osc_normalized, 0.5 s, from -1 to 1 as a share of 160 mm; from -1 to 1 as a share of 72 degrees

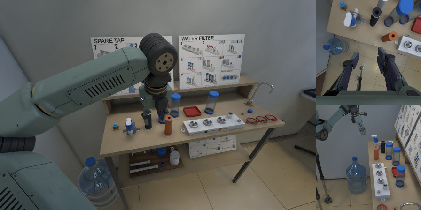R 591 -95 216, 27 -1 -96, 24 -97 8, 50. Base. Camera 242 -22 518, 80 -20 -57, -25 -97 0

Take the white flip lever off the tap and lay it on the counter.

[0.540, 0.471, -0.015, 0.062, -0.119, -0.169, 0.34, 0.000, 0.000, 0.000]
